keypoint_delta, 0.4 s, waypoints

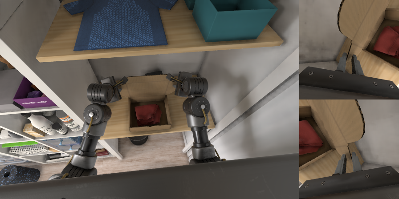R 137 588 467, -18 73 66, 18 -63 75, 18. L -160 590 442, 11 73 68, 32 62 -72, 17. Base. Head -6 57. Camera 824, 0 85 53, 100 0 0

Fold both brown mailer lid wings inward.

R500502492493495505506506497 L502502493504495505493507494 B500500500 E499500
